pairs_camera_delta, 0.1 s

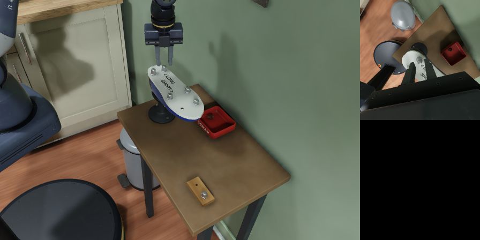R -50 -187 954, -2 71 71, 99 -6 8, 26. Camera 752, 3 -71 -71

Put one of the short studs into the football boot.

position x=+13 y=+13 z=-37 rotation rx=+0.5 ry=-2.8 rz=-7.8
